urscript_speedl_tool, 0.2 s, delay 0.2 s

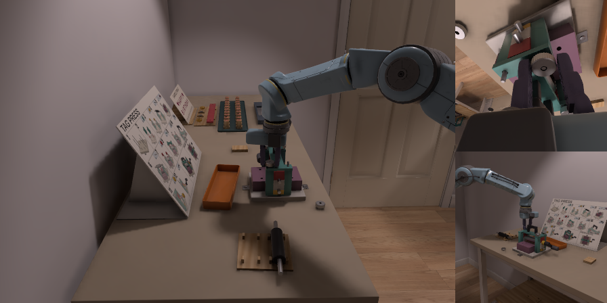R 119 408 838, 0 100 -1, -97 0 23, 27. Base. Camera 529, -1 41 91, 100 3 0

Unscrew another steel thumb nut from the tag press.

speedl(in_tool([0.024, 0.001, 0.002, 0.02, 0.00, 1.91]), a=5)
rq_move(117)
set_base([0.000, 0.000, 0.00])
